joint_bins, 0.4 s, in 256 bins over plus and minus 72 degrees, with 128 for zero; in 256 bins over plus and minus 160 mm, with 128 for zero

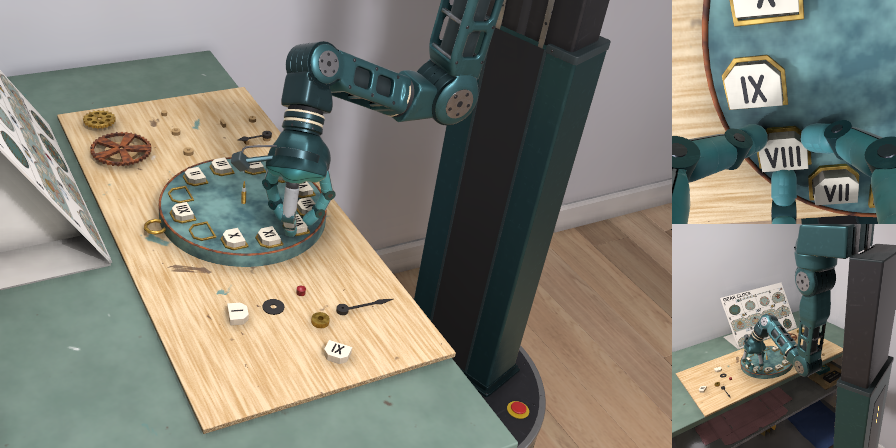R joints 17 0 117 31 -90 135, 409 -42 49, 0 0 -100, -82 -58 0, 29, tips 0 -22 152, 20 11 152, -20 11 152. Torso joints 699. Base. Camera 1219 749 889, -61 -53 -60, -70 71 9

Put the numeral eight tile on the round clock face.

128 128 129 128 127 129 69 128 123 128 132 131 128 124 131 128 128 128 128 128
